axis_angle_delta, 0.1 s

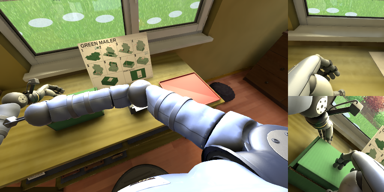R 520 224 106, 14 1 -99, 99 3 14, 56, tips 15 13 124, 24 82 125, 7 85 125, -10 41 66, -21 39 59. L 703 281 57, 17 -59 -79, -96 -28 0, 32, tips 15 -22 124, 21 -69 125, 4 -69 125, -13 -70 122, -28 -72 109. Base. Head -20 52. Camera 121 -26 588, 58 -21 -78, -34 -94 0

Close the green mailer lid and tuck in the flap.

right position: -0.3 0.0 -1.3; rotation: -0.19 0.98 0.00 2.9; gripper: 5.4; thumb: 0.0 -0.1 0.0; index: 0.0 0.0 0.0; middle: 0.0 -0.5 0.0; little: -0.1 0.0 0.0
left position: 0.0 0.0 -0.1; rotation: 0.18 -0.88 0.44 0.2; gripper: 3.3; thumb: 0.0 0.1 0.0; index: 0.0 0.0 0.0; middle: 0.0 0.0 0.0; ring: 0.1 0.0 -0.1; little: 0.0 0.0 0.0
base: 0.0 0.0 0.0
